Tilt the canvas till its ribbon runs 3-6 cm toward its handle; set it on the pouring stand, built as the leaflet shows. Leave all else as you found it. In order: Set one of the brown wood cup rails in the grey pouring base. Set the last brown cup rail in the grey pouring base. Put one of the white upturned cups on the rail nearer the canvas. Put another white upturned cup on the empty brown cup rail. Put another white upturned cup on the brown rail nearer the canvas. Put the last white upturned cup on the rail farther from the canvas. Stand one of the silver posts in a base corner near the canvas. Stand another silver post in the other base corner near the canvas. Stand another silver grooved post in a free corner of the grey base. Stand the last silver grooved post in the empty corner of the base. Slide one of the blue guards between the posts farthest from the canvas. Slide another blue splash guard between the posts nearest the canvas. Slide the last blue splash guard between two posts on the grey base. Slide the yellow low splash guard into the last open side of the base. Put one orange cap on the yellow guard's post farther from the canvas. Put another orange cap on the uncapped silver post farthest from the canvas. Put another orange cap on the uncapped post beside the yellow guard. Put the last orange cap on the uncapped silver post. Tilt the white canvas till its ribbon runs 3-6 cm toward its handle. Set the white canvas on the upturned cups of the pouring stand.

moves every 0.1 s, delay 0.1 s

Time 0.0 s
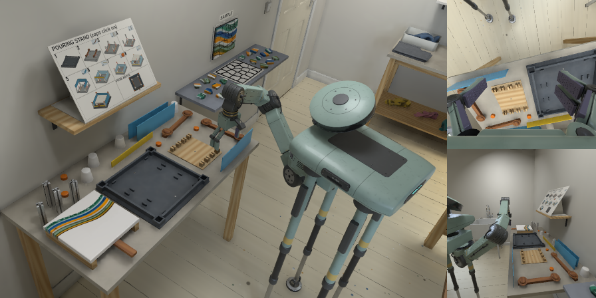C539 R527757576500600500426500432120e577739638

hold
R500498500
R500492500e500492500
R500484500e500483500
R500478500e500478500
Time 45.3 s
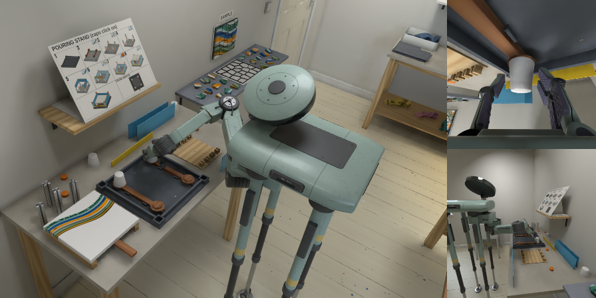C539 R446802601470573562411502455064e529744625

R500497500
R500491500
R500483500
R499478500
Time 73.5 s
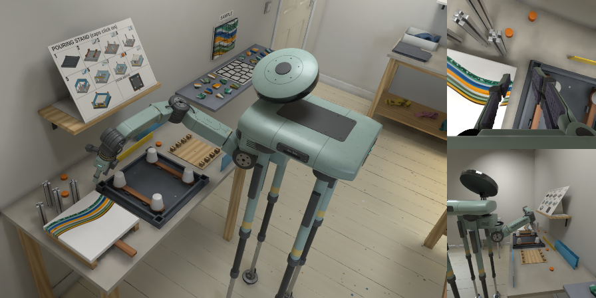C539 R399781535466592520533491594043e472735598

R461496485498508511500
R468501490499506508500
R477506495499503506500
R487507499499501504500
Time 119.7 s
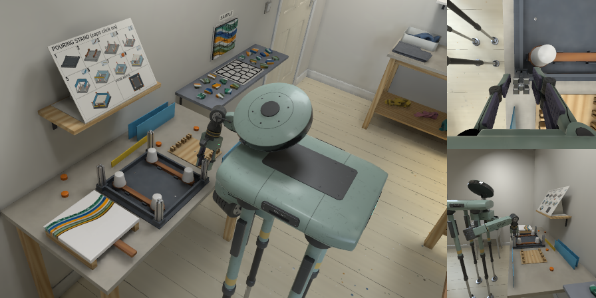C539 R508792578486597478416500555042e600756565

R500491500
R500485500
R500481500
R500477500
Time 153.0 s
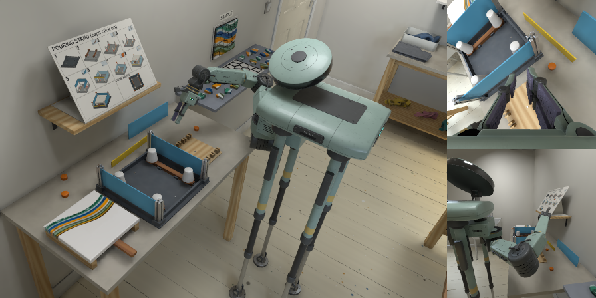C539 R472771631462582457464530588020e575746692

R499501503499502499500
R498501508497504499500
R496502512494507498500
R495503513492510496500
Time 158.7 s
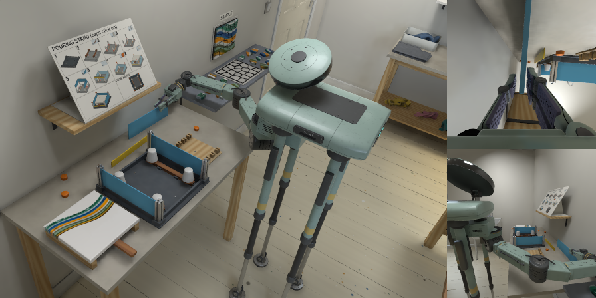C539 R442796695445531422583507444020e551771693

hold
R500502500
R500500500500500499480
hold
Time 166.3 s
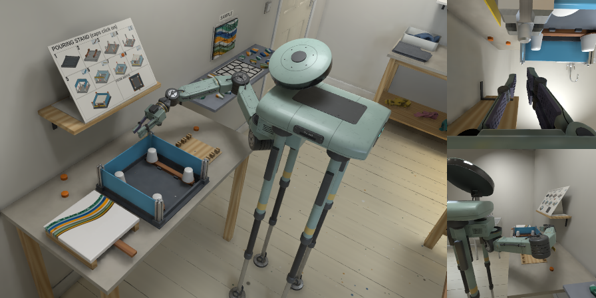C539 R430773605447531421584503445020e545746688

R495499504509495510500
R494503505511494512500
R494504505512494513500
R494505505511494513500e494512501
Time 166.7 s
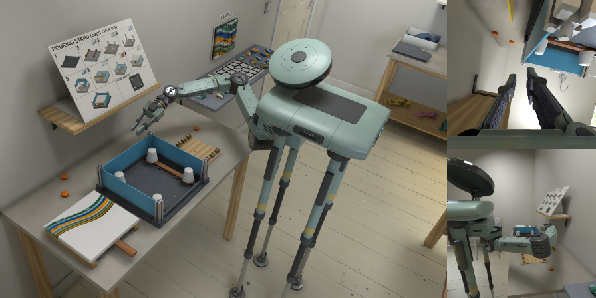C539 R428773607448534421586525455020e544746688

R494506505511493512500e493514501
R494507505511493512500e493511500
R494506505511493513500
R495505505511493513500
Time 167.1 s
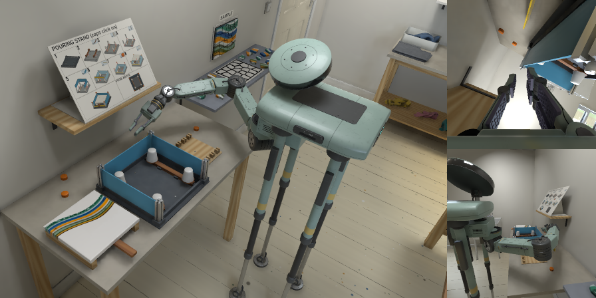C539 R425775609450537422582548469020e541751688

R495505505511493512500
R495506505511493512500
R495506504511493512500
R495506505511493513500
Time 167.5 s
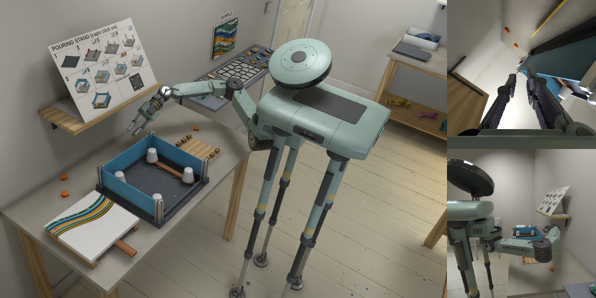C539 R423778611451540423574566487020e539755688

R495506505510492512500
R495506505510492512500
R496506504511493512500
R496506504511492513500
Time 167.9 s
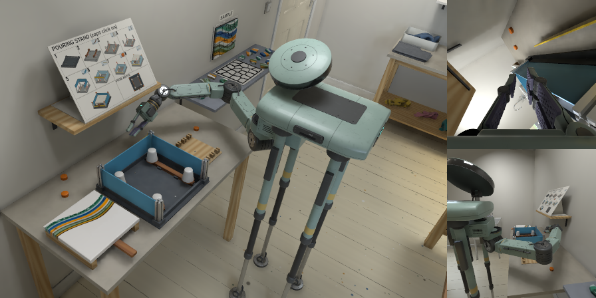C539 R420780613452542423560580507020e536759687

R497506504510492512500
R497506504509493511500
R497505503508494510500
R498505502506495508500
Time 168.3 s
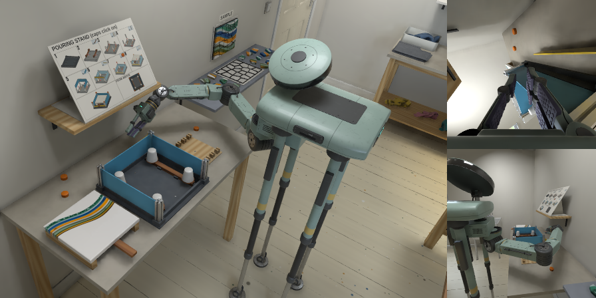C539 R419783615453545424542587525020e534763687

R498503501505496505500
R499502501503497503500
hold
hold
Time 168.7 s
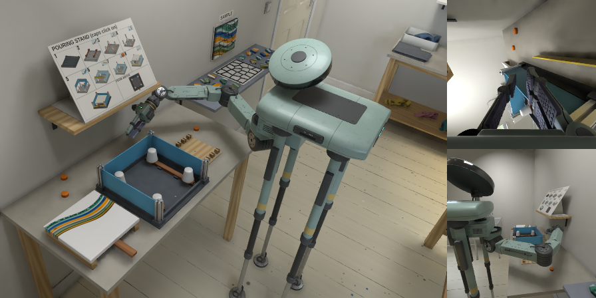C539 R418784615454546424534588533020e533765686

hold
R500501501502499502500
R499502501503498504500
R498504502505496507500
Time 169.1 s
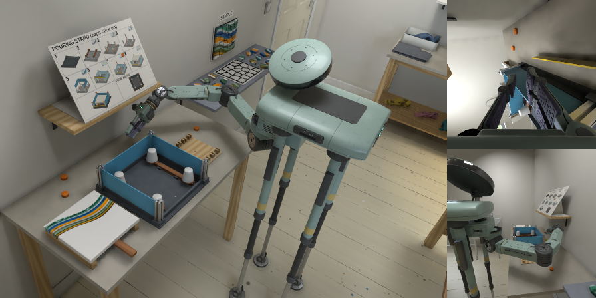C539 R418785616454546424532588535020e533765686

R498506503508493509500
R497507503510492511500
R497507503510491512500
R498508503510490513500
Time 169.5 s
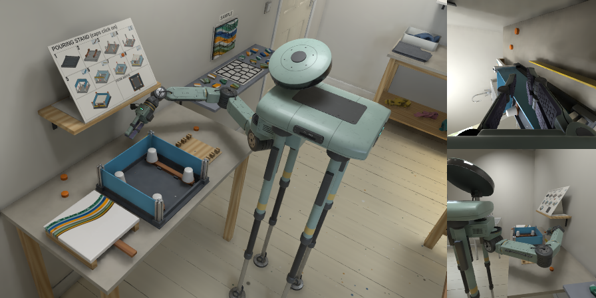C539 R417787617454548425515587547020e532768686

R498509503510490513500
R498509503510491513500
R498508503511491513500
R498508503511490512500
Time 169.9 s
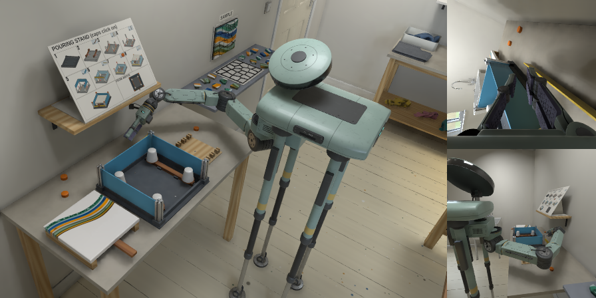C539 R416791618455550426489579560020e530772685

R498508502510490512500
R498509501510490512500
R498508501511490512500
R498507500511490512500
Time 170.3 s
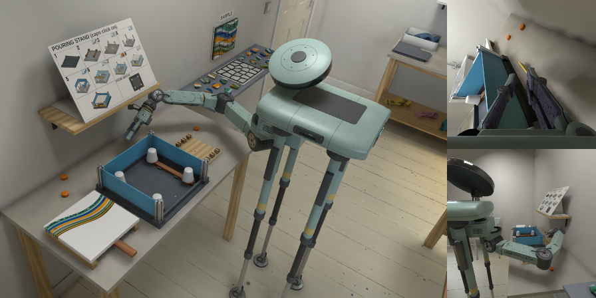C539 R415795619457554428463563569020e528775684

R499506500511490512500
R499505499511489511500
R498504497511489511500
R498503496511489510500
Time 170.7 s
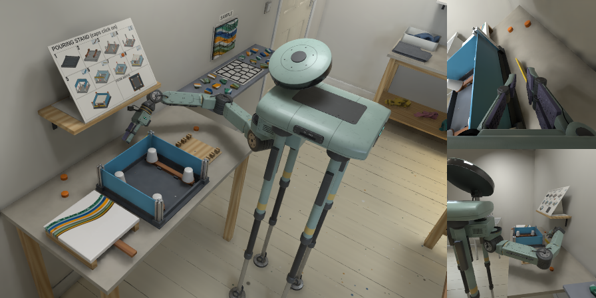C539 R415797619459557429444545570020e527776683

R498502495512489510500
R498500494512489510500
R498500493512489509500
R498500493512489508500
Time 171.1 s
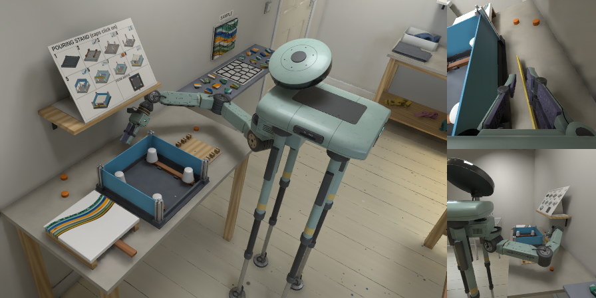C539 R414798616461563433427523564020e524775681

R498501493511489508500
R498503492510490507500
R498505493508492505500
R499507496505495503500
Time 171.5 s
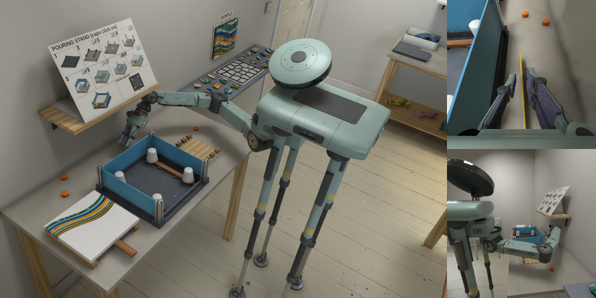C539 R413799613463569438416504554020e520772679

R499508498503497502500
R499506499
hold
hold
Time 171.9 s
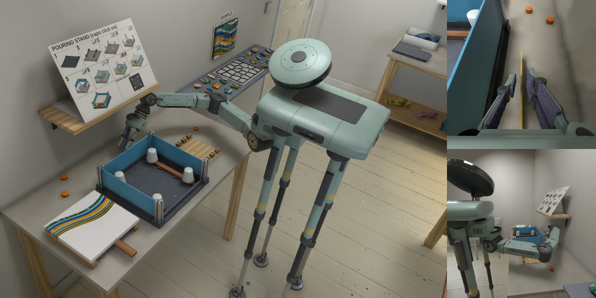C539 R413801612464571439414500551020e519773678

hold
R500506500
R500513500
R500519500
R500522501
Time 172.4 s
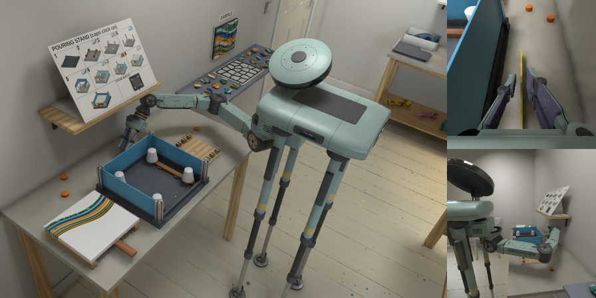C539 R413804612464571439414500551020e519774678

R500519500
R500513500
R501506500
R501502500
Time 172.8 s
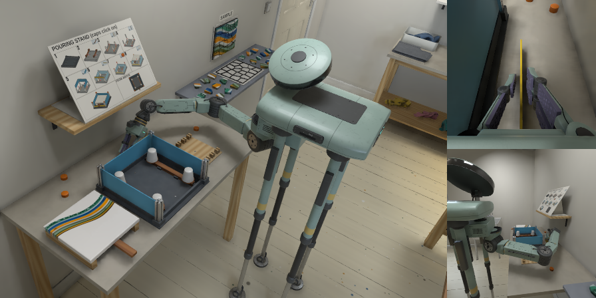C539 R412812612464570439414500551020e520778678

hold
R500500500500500500480
hold
hold
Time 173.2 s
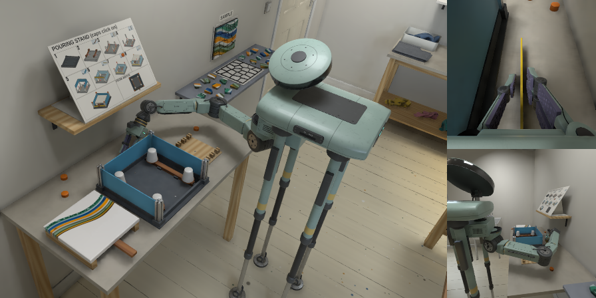C539 R413812612464571439414500551019e520779678

hold
hold
hold
hold
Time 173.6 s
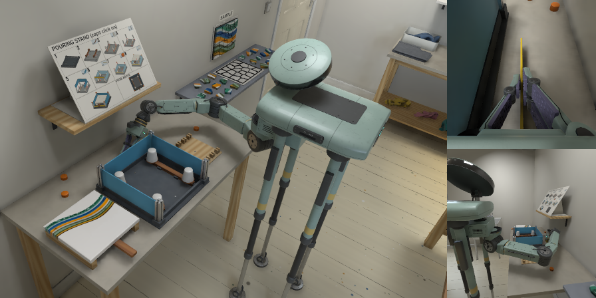C539 R413812612464570439414500551003e520779678

hold
hold
hold
R500494500
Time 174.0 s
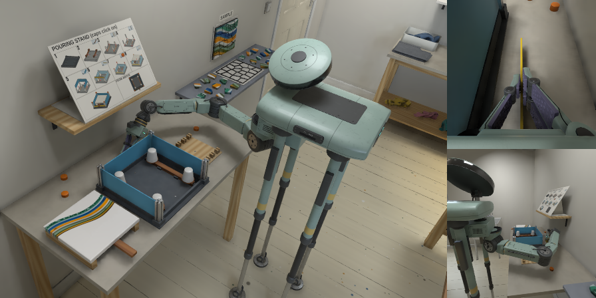C539 R413812612464570439414500551003e520779678

R499486499
R496477497501500503500
R493471494503501507500
R491469489504501512500
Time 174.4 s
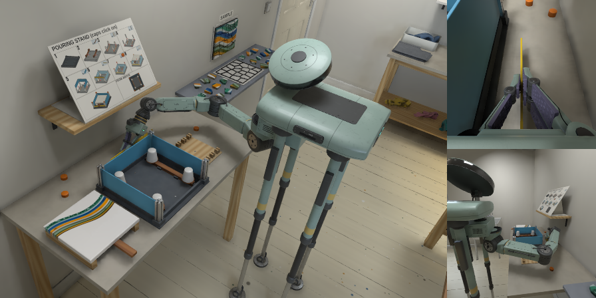C539 R412807612463570439414498551003e520776678

R489471484504501515500
R492475481505501517500
R497477479506501517500
R505476476506502517500
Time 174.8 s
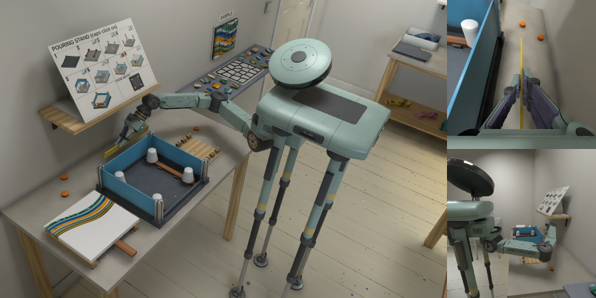C539 R408794605448564444417477551003e520770679

R511475473507501515500
R517470470507499511500
R519466470507498505500
R522464470505497498500
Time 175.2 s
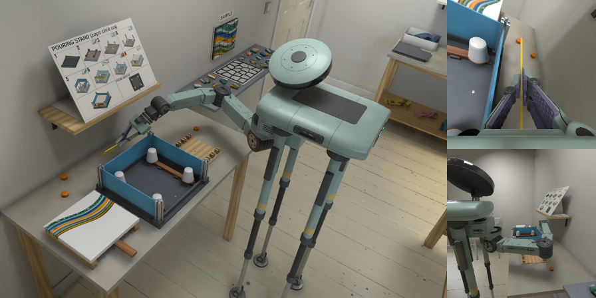C539 R413783593434556451425455549003e523760680

R525467469503496492500
R529475468500497490500
R534482466498499490500
R537488464496500490500
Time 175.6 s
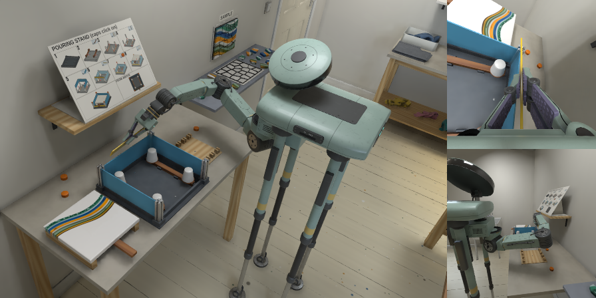C539 R424769580440563451420458543003e521747676

R538494465495500490500
R539498465495501491500
R539500465495501492500
R539501464495501492500
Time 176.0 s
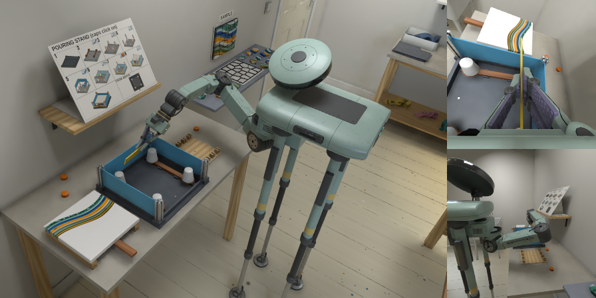C539 R441766565449568448416473547003e520739673

R540503464495502492500e489497490
R540505465495502492500e485505490
R539505465495502493500e486500488
R537507467495502493500e487495486
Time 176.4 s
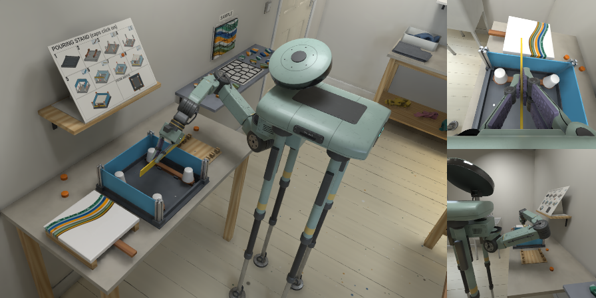C539 R459767550456570444415486551003e516737668

R536508469496502494500e481505485
R530510474497502495500e481508486
R522511481497501496500
R514511488
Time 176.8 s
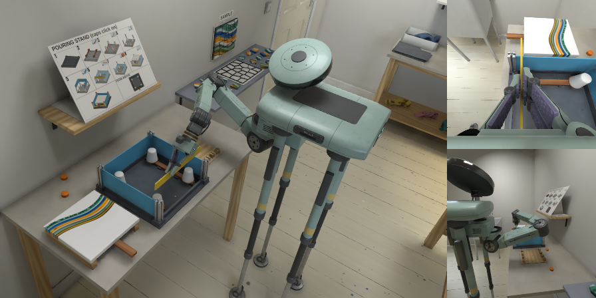C539 R475770537460570441416497554003e509738662

R508509493499500498500
R503505497
R501502500
hold
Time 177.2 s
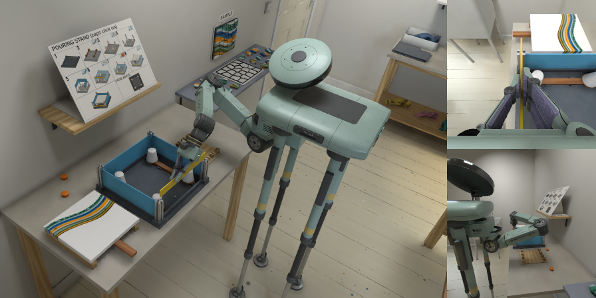C539 R479774533462570440416501554003e507738660

hold
R499501499499501502500
R499503499498501503500
R500505499
